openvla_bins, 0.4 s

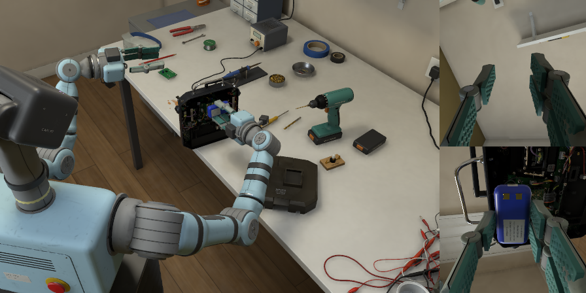R 2 -106 1356, -53 -44 73, 7 83 55, 37. L -179 -242 1237, 92 -19 34, -35 -82 46, 40. Camera 1043, 0 -73 -68

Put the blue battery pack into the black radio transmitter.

124 124 129 134 126 126 0 128 128 128 128 128 128 84
